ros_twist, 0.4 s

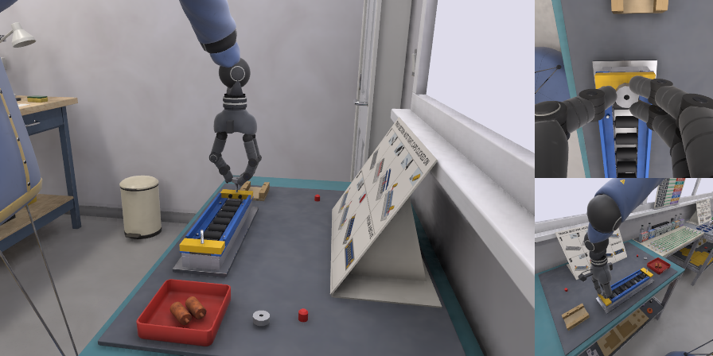R 671 123 113, 0 0 -100, 95 -31 0, 13, tips 0 -19 176, 15 15 177, -15 18 178. Base. Camera 665 -941 442, 8 95 -30, 100 -8 1

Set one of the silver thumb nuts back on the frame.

twist: {linear: {x: -0.002, y: 0.001, z: -0.017}, angular: {x: 0.00, y: 0.00, z: 0.00}}
gripper: {position: 0.000}
thumb: {thumb_x: 0.000, thumb_y: 0.000, thumb_z: 0.000}
index: {index_x: 0.000, index_y: 0.000, index_z: 0.000}
middle: {middle_x: 0.000, middle_y: 0.000, middle_z: 0.000}
cmd_vel: {linear: {x: 0.000, y: 0.000}, angular: {z: 0.000}}
